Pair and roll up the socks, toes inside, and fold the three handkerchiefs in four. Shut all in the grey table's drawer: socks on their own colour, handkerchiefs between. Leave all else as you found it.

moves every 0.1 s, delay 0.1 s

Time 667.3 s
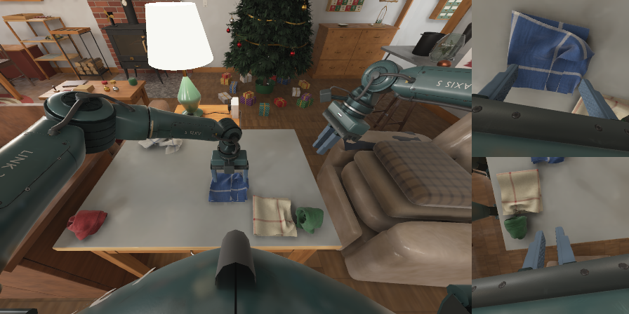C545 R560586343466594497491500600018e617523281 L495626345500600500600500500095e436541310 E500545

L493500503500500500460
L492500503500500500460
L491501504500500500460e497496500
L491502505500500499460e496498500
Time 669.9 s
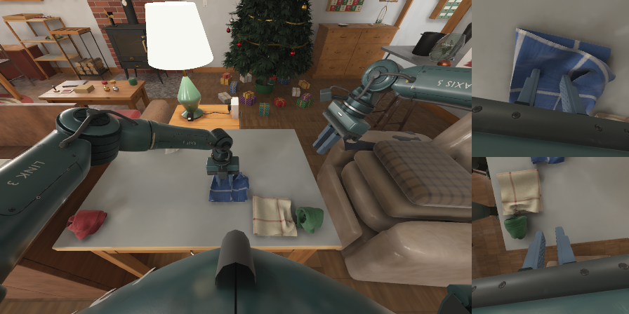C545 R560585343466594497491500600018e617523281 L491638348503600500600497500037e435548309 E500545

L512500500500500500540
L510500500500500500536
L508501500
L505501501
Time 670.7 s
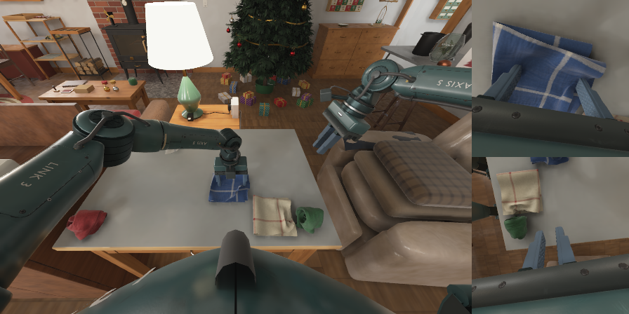C545 R560585343466594497491500600018e617523281 L497638348503600500600497500086e441549309 E500545

hold
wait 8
L500499500
L500492500
L500484500500500501500
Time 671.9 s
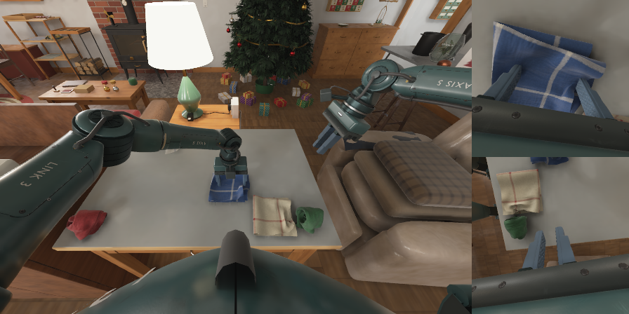C545 R560585343466594497491500600018e617523281 L497636348503600500600497500086e440548309 E500545

L500477501
L501474500500500501500
L500476500500500502500
L500482500
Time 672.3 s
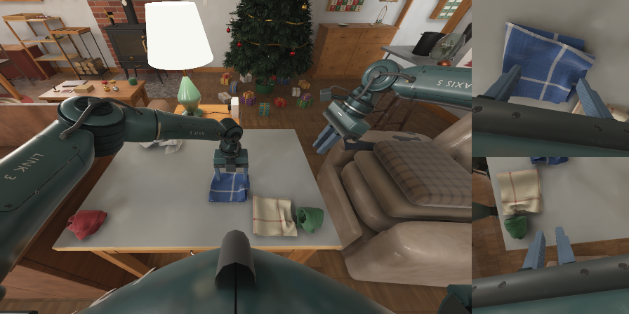C545 R560585343466594497491500600018e617523281 L497626348500600500600500500086e439541310 E500545

L501490500
hold
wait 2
B500501500
B500505500
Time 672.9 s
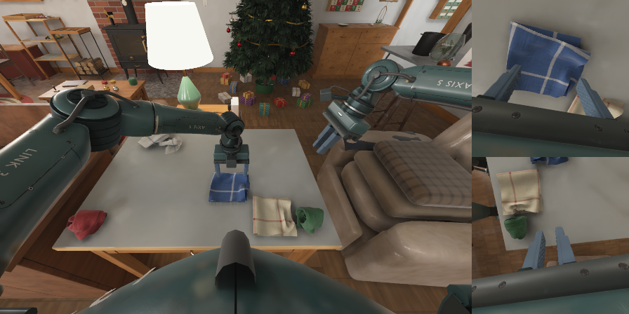C545 R560585343466594497491500600018e617523281 L497624348500600500600500500086e439540310 E500545

B500512500
B500519500
B500524500
L499500500 B500528500
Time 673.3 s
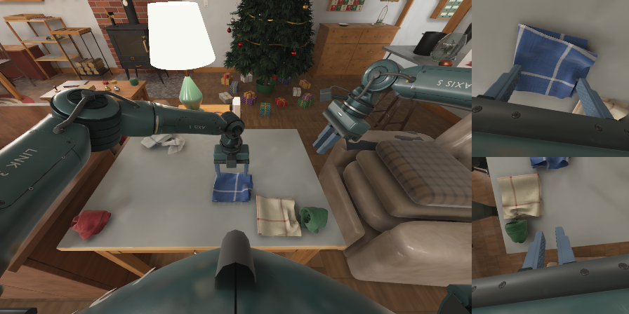C545 R560585343466594497491500600018e617523281 L497624348500600500600500500086e439540310 E500545

B500531499
B500534499
B500535500
B500534500
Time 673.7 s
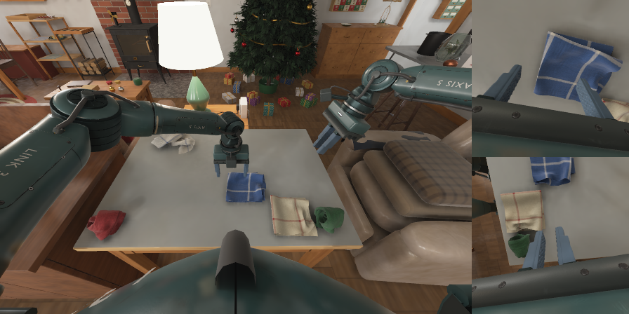C545 R560585343466594497491500600018e617523281 L497624348500600500600500500086e439540310 E500545

B500533500
B500530500
B500526500
B501521499
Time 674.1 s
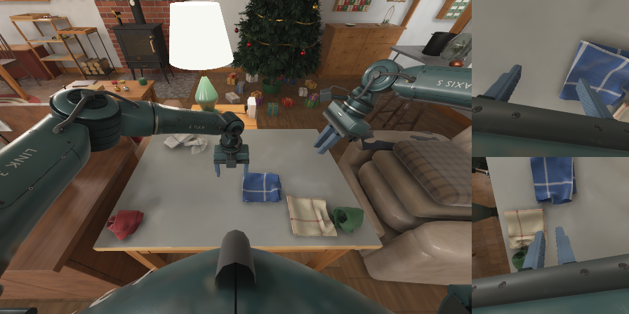C545 R561585343466594497491500600018e616523281 L497624348500600500600500500086e438540310 E500545

B501516499
B500509500
hold
hold
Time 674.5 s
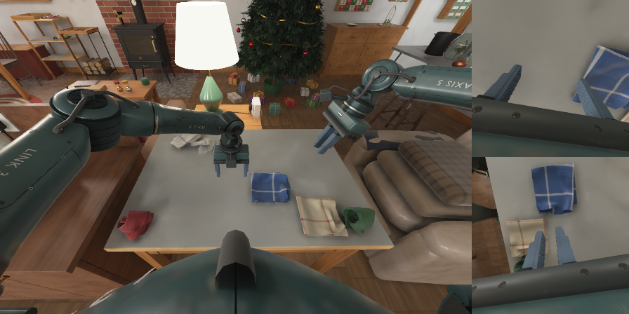C545 R561585343466594497491500600018e617523281 L497624348500600500600500500086e439540310 E500545

hold
hold
hold
hold
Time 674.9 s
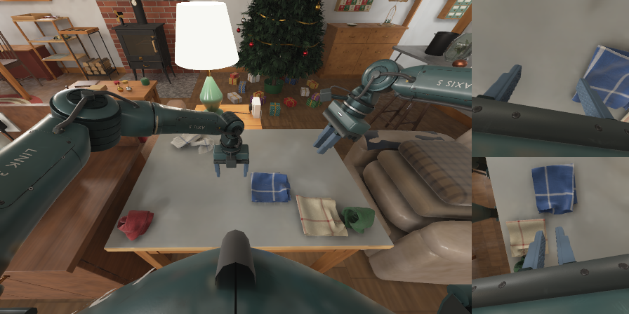C545 R560585343466594497491500600018e617523281 L497624348500600500600500500086e439540310 E500545

R500500500500500501514 L499500501500500500460
R496500501500500504500 L493498507503499500460
R492501502499501508500 L486495515505497500460
R490502502499501512500 L480492521507496500460
